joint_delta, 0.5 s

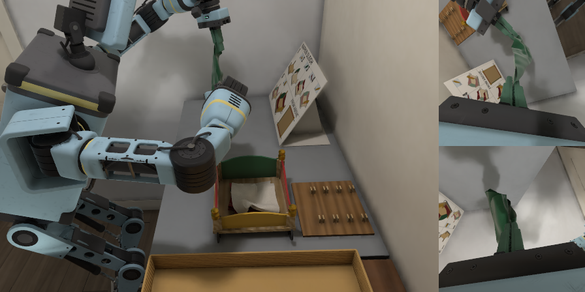R joints 118 29 -84 95 -57 48 -42, 509 55 986, -10 83 -55, -99 -11 1, 2. L joints 144 32 -80 82 107 -101 -89, 552 153 1137, 13 -18 -97, -57 79 -23, 2. Torso joints 354. Base. Camera 351 -964 1527, 12 81 -58, 98 -20 -7

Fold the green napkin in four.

R616511446556440529660502 L514524483556502508609498
